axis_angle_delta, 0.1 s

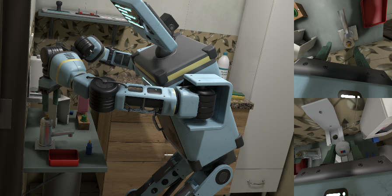R 517 -331 983, 61 -4 -79, -6 -100 0, 41. L 541 -104 935, -4 -7 -100, 57 82 -8, 66. Base. Camera 672 1279 1441, -35 -89 -30, -94 32 14

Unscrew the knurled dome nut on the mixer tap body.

right position: 0.0 0.0 0.0; rotation: 0.93 0.05 -0.37 0.1; gripper: 3.1
left position: 1.3 1.5 -0.7; rotation: 0.57 -0.31 -0.76 5.9
